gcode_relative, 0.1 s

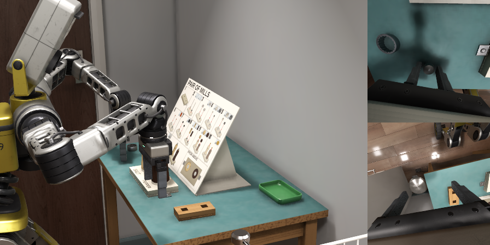R 301 -379 164, 0 0 -100, 0 100 0, 110. L 362 222 15, 0 1 -100, -20 -98 -1, 37. Base. Camera -79 -1690 773, 32 90 -31, 94 -34 -2

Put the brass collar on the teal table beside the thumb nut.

T2 G91 G1 X-0.2 Y0.1 Z6.9
